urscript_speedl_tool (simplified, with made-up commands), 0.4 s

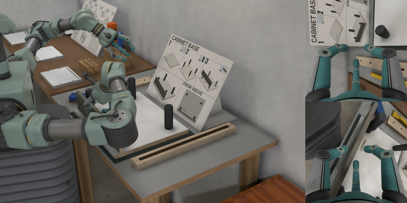R -230 734 1371, -36 78 51, 84 3 54, 45, tips 0 -31 147, 26 15 147, -27 15 147. L -129 654 1701, 75 65 -13, -47 38 -80, 45, tips 0 31 147, 26 -16 146, -27 -15 146. Base. Camera 858, -1 47 88, 100 3 0

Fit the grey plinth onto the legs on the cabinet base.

right: speedl(in_tool([-0.077, -0.031, -0.187, 0.00, 0.00, 0.00]), a=5)
right: rq_move(173)
right: set_thumb([0.000, 0.000, 0.000])
right: set_index([0.000, 0.000, 0.000])
right: set_middle([0.000, 0.000, 0.000])
left: speedl(in_tool([0.001, 0.000, 0.000, 0.00, 0.00, 0.00]), a=5)
left: rq_move(174)
left: set_thumb([0.000, 0.000, 0.000])
left: set_index([0.000, 0.000, 0.000])
left: set_middle([0.000, 0.000, 0.000])
set_base([0.000, 0.000, 0.000])
